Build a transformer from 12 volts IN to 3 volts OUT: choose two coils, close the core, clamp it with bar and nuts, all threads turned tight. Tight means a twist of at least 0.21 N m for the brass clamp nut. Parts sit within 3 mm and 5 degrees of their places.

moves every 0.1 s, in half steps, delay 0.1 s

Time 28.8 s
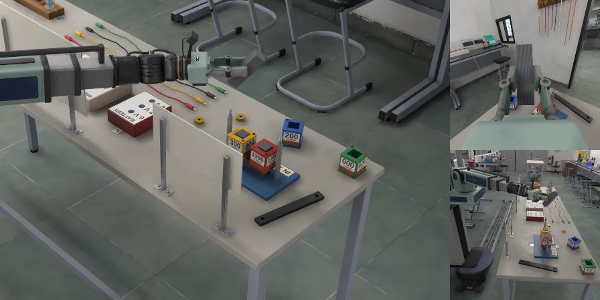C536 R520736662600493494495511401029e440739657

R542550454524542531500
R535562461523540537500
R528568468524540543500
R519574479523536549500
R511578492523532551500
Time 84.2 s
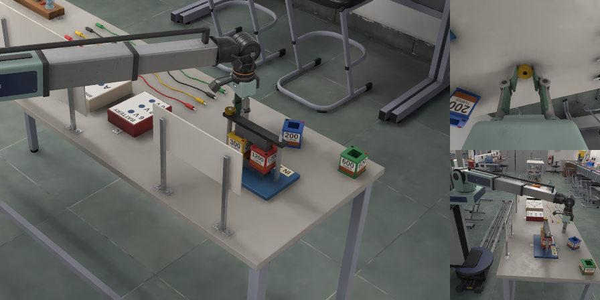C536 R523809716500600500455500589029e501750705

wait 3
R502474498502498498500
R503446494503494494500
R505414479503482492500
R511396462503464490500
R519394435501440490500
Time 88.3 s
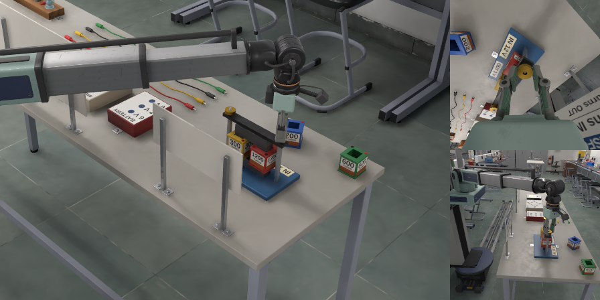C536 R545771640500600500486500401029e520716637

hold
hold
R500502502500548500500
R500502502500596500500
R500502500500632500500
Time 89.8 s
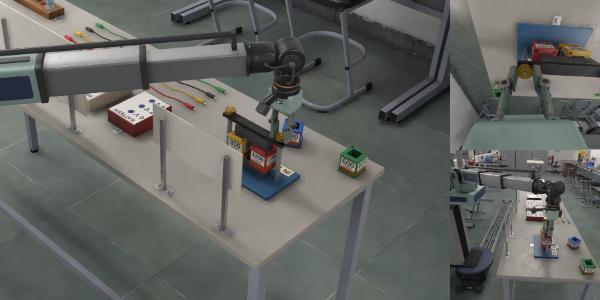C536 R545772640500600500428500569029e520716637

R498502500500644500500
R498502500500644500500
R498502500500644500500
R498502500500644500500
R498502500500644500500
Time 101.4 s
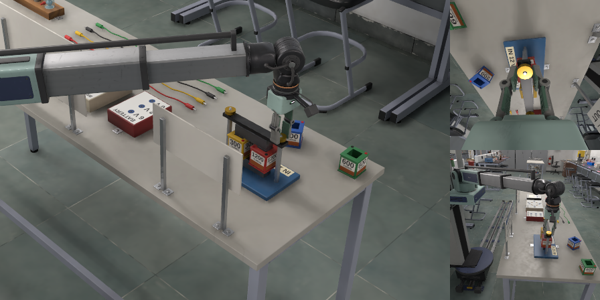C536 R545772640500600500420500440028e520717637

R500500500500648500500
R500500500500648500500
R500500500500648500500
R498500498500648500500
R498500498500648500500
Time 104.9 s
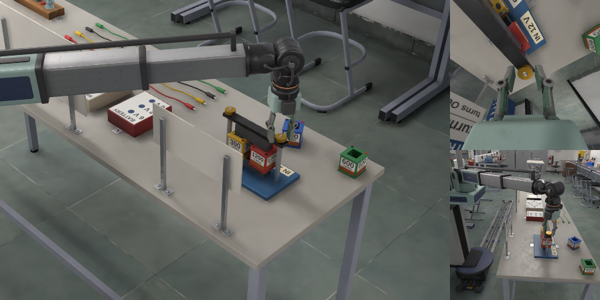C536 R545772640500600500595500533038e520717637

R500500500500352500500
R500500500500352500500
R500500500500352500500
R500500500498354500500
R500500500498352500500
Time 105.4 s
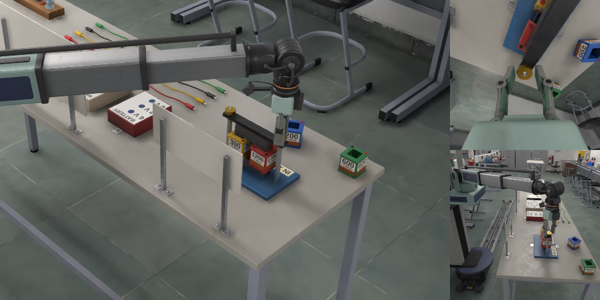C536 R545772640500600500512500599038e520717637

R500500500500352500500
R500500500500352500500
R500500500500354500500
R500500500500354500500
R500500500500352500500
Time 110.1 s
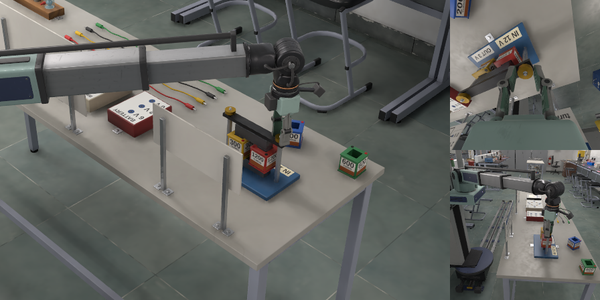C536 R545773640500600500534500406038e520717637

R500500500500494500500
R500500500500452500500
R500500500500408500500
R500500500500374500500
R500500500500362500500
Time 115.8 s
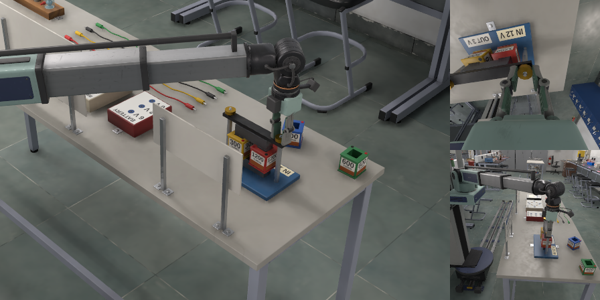C536 R545773640500600500561500421027e520717637

R498500500500546500500
R498500500500538500500
R498500500500528500500
hold
hold
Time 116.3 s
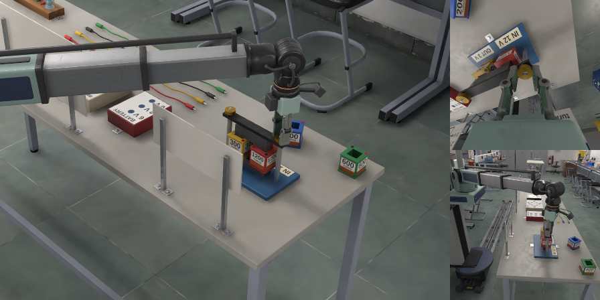C536 R545773640500600500535500406027e520717637

hold
hold
R498500500500500500511
hold
hold
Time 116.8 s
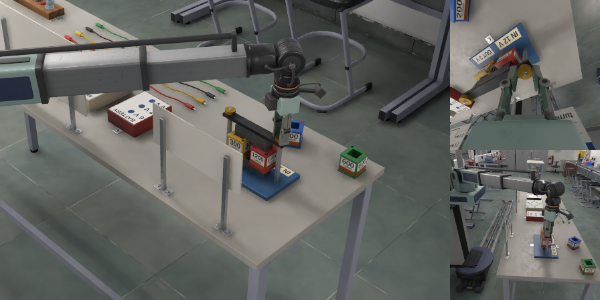C536 R545773640500600500532500405034e520717637

hold
R500500500500474500500
R500500500500428500500
R500500500500388500500
R500500500500368500500
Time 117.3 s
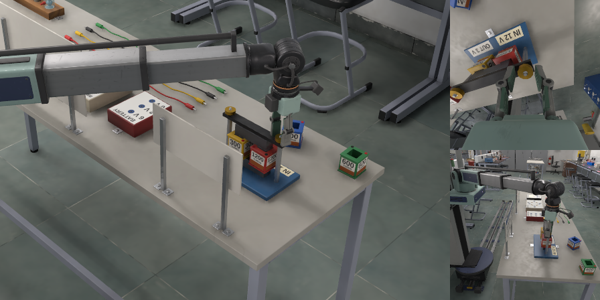C536 R545773640500600500547500412038e520717637

R500500500500362500500
R500500500500358500500
R500500500500358500500
R500500500500358500500
R500500500500358500500
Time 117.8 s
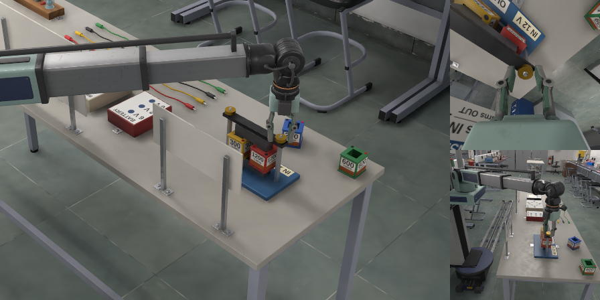C536 R545773640500600500600500506038e520717637

R502500500500358500500
R502500500500358500500
R500500500500360500500
R500500500500360500500
R500500500500360500500
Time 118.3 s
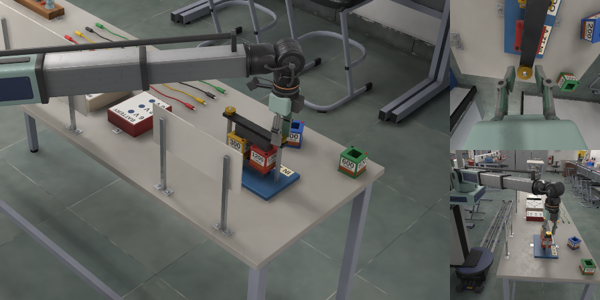C536 R545773640500600500543500590038e520717637

R500500500500376500500
R500500500500406500500
R500500500500442500462
R500500500500472500500
hold
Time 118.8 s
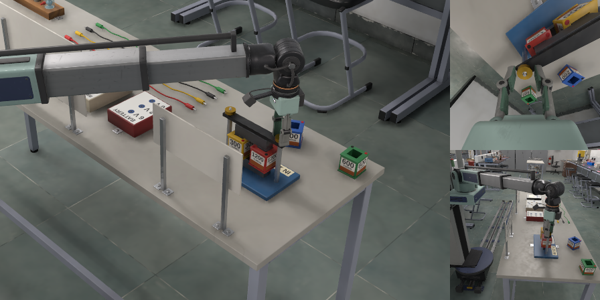C536 R545773640500600500470500595029e520717637

hold
hold
hold
R500500502500516500500
R500500502500532500500
R500500502500544500500
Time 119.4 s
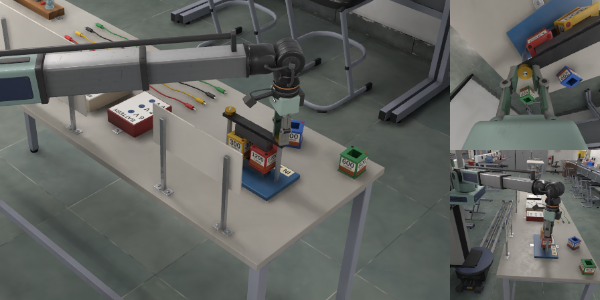C536 R545773639500600500470500595027e520717637

R500500500500546500500
R500500500500538500500
R500500500500528500500
R500500502500516500500
hold
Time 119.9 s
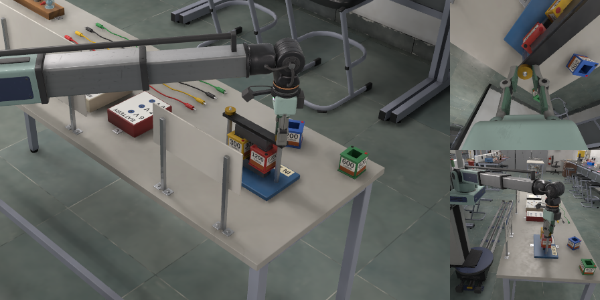C536 R545773640500600500499500600027e520717637

hold
hold
R500500500500518500500
R500500500500534500500
R500500500500546500500
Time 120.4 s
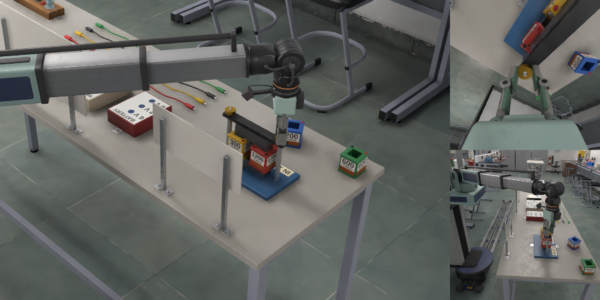C536 R545773640500600500504500600027e520717637

R500500502500546500500
R500500502500538500500
R500500502500528500500
hold
hold
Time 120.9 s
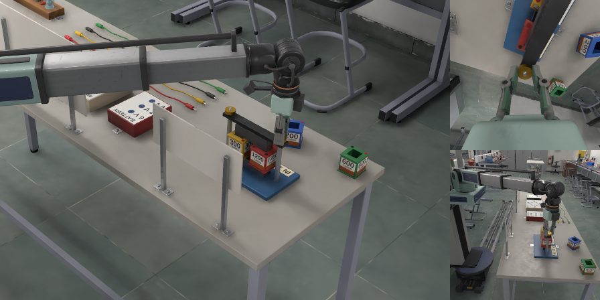C536 R545773640500600500531500595027e520717637

hold
hold
R500500500500528500500
R500500500500552500500
R500500500500554500500
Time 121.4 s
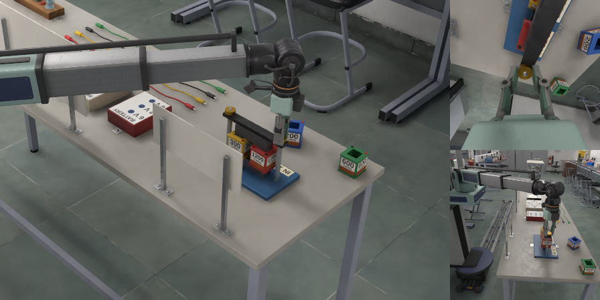C536 R545773640500600500539500592027e520717637

R500500502500538500500
R500500502500520500500
hold
hold
hold
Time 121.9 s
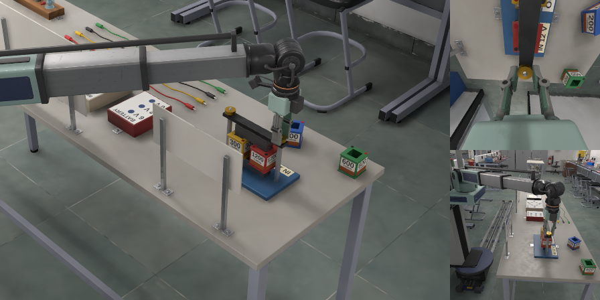C536 R545773640500600500561500580027e520717637

R500500500500502500515
hold
hold
hold
R496500503
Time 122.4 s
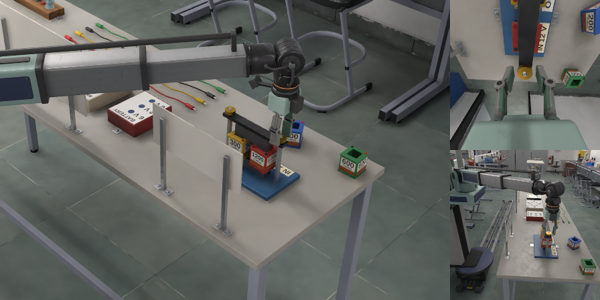C536 R545773640500600500561500579042e520717637

R484496516
R466490533500498500500
R443484554500496500500
R423478573500494500500
R407476589500492500500
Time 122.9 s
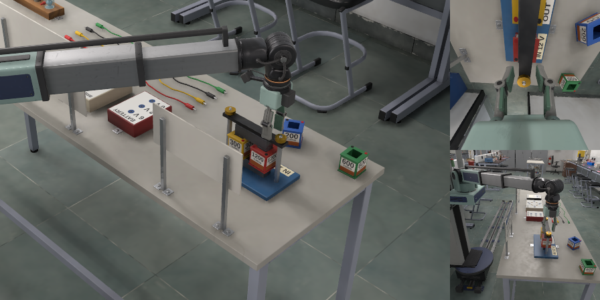C536 R538771646500600500560500580042e515716641

R400476594500490500500
R402482594
R411492585502492502500
R432508566
R454522545
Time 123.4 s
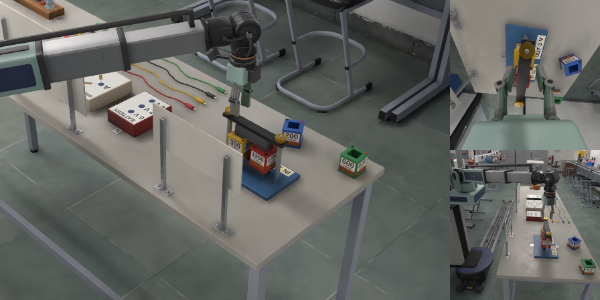C536 R518767666500600500555500583042e495713658

R475528526500498500500
R489528510
R496522503
R500514500500500500460
R500506500500500500460
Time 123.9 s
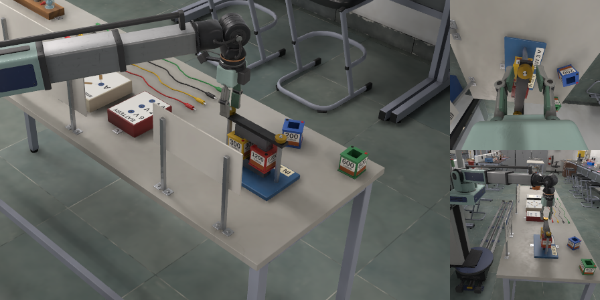C536 R513772670500600500554500584042e489717663

R500500500500500500460
R500500500500500500469
hold
hold
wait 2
R500500500500516500500
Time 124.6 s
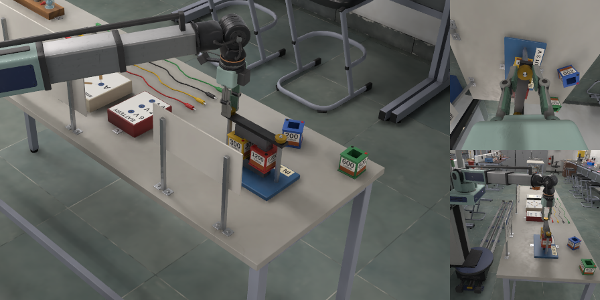C536 R513773670500600500554500584027e489718663

R500500500500534500500
R500500500500548500500
R500500500500550500500
R500500500500544500500
R500500500500536500500
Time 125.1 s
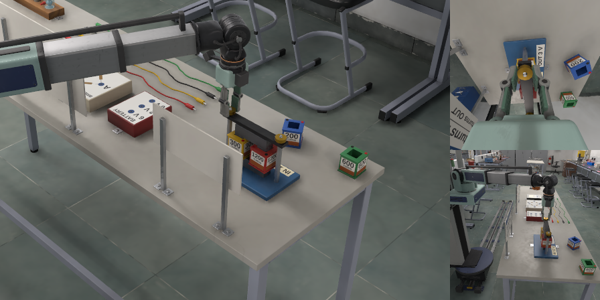C536 R513773670500600500575500566027e489718663

R500500500500522500500
hold
hold
hold
R500500500500518500500
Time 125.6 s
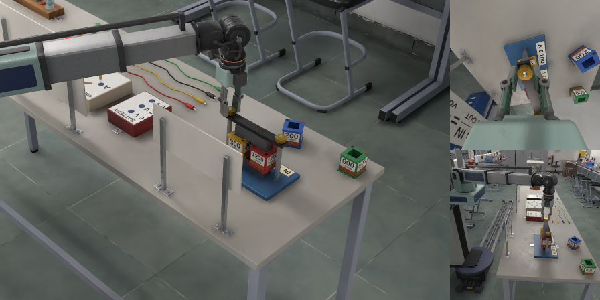C536 R513773670500600500582500557027e489718663

R500500500500534500500
R500500500500546500500
R500500500500546500500
R500500500500538500500
R500500500500528500500
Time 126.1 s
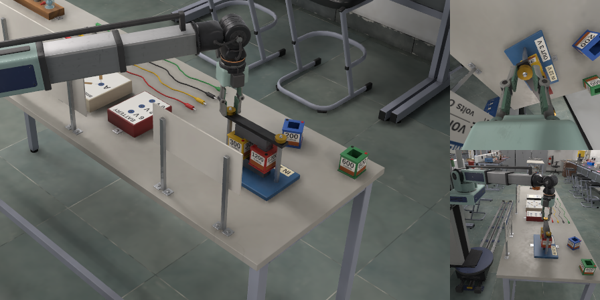C536 R513773670500600500594500534027e489718663

hold
hold
hold
hold
R500500500500518500500
R500500500500534500500
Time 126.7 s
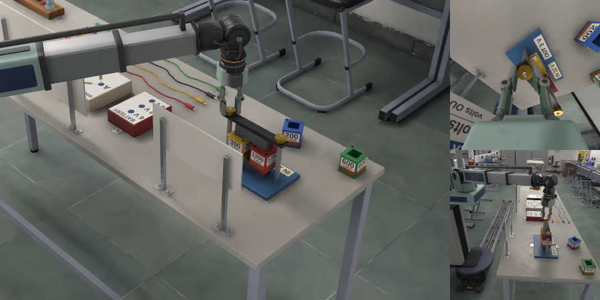C536 R513773670500600500597500525027e489718663

R500500500500546500500
R500500500500548500500
R500500500500540500500
R500500500500528500500
R500500500500516500500
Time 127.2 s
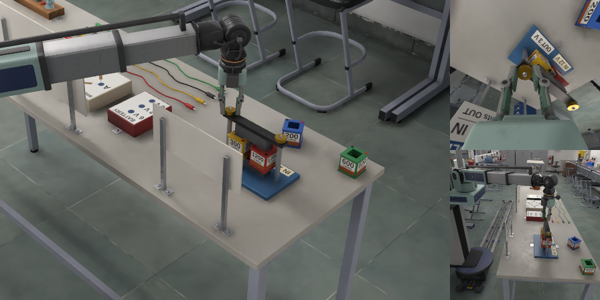C536 R513773670500600500600500497027e489718663

hold
hold
hold
R500500500500524500500
R500500500500546500500
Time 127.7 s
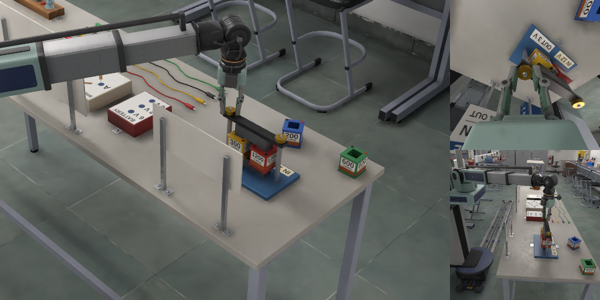C536 R513773670500600500600500490027e489718663

R500500500500548500500
R500500500500534500500
R500500500500518500500
hold
hold
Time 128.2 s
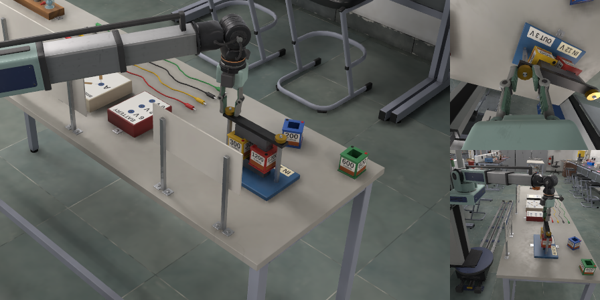C536 R513773670500600500594500466027e489718663

hold
R498500500500516500500
R498500500500526500500
R498500500500530500500
R498500500500524500500
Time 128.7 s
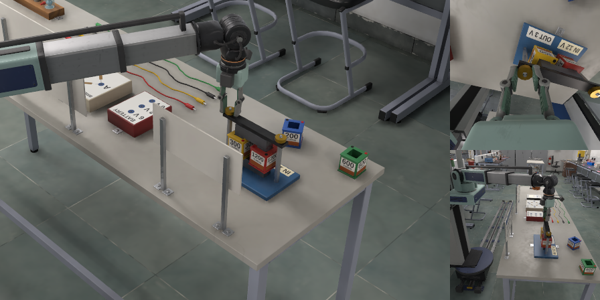C536 R513773670500600500592500462027e489718663

R498500500500516500500
hold
hold
hold
R498500500500502500514
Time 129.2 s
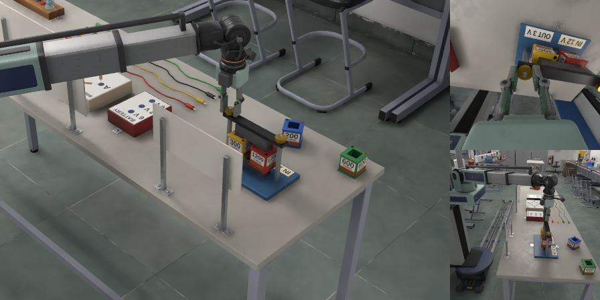C536 R513773670500600500587500451027e489718663

hold
hold
hold
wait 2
R498496498
R487480496
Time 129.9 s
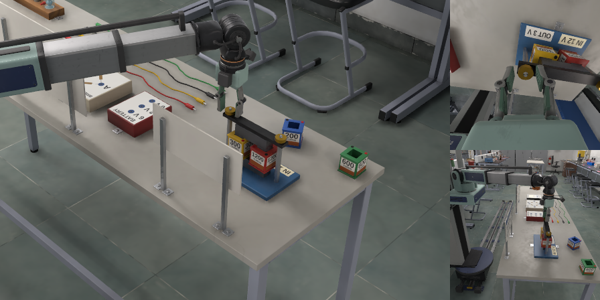C536 R513773670500600500587500450041e489718663

R471456492
R450428487
R433408481
R429398479
R431402481
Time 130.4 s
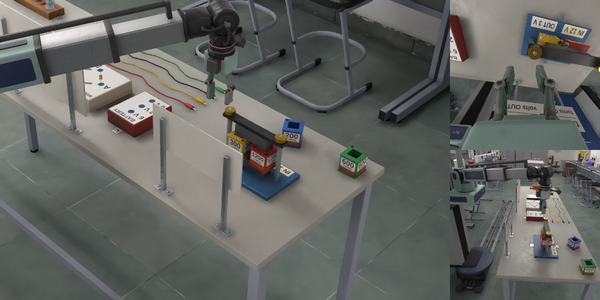C536 R504760667500600500587500450041e482708661

R444422486
R458444490
R477468493
hold
hold
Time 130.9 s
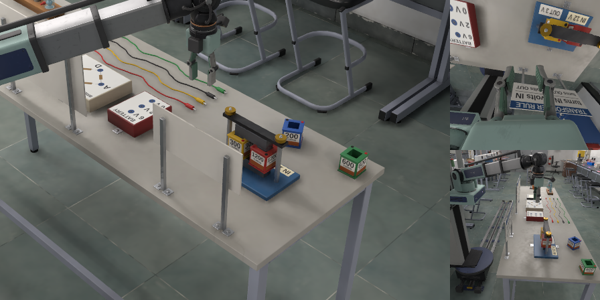C536 R494746665500600500587500450041e470695658

hold
hold
hold
hold
hold
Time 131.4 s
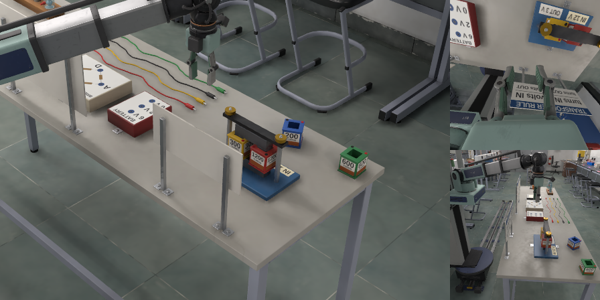C536 R494745665500600500587500450041e470694658

hold
hold
hold
hold
hold
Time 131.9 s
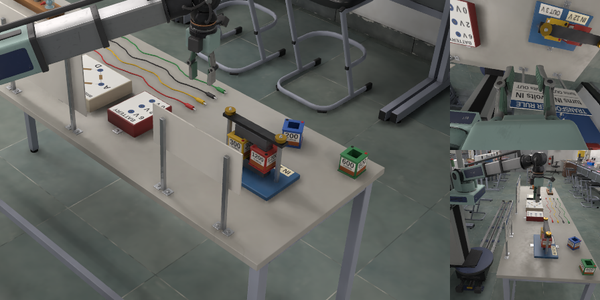C536 R494745665500600500587500450041e470694658

done
